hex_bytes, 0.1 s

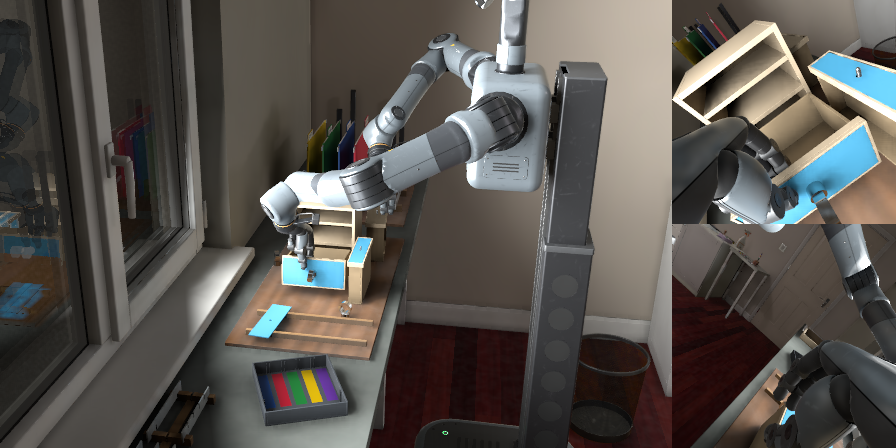R 136 751 1981, 0 97 -26, -1 -26 -97, 25, tips 17 26 124, 25 67 125, 6 67 125, -13 40 66. L -75 872 1903, 8 100 -6, -25 -4 -97, 4, tips 17 -38 122, 25 -59 125, 6 -58 125, -14 -42 56. Base. Camera 967, 0 37 93, 100 -1 0

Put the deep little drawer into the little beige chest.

800800800800800800BDB8008008008008008008008008008008008007FA7D0804800800800FFF800800800800800800800800800800800800800800800
